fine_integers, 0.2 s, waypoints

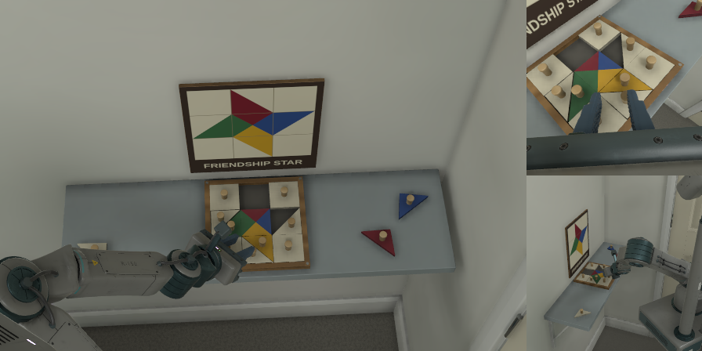R 487 209 58, 75 -4 -66, -5 -100 0, 32. Camera -98 -293 1641, 40 31 -86, 61 -79 0
48705,20950,5834,28365,-765,12916,3234

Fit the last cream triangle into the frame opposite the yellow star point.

45141,25189,5922,28985,1754,13200,3234
